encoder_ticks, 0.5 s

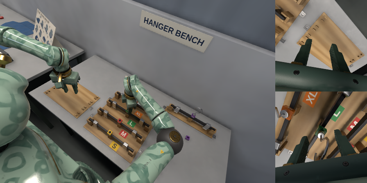R joints 96 21 -86 89 -132 113 76, 525 -71 117, 0 0 -100, -72 -70 0, 56. L joints 132 52 -109 131 140 -100 136, 374 201 210, 0 0 -100, -50 87 0, 40. Torso joints 266. Base. Camera 168 -259 751, 60 26 -76, 53 -83 14
3139,2286,1071,3057,551,3329,2918,56,3554,2642,813,3543,3641,911,3592,40,266,0,0,2048

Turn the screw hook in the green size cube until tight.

3188,2286,1005,3054,632,3265,2383,56,3554,2642,814,3543,3642,911,3592,40,266,0,0,2048
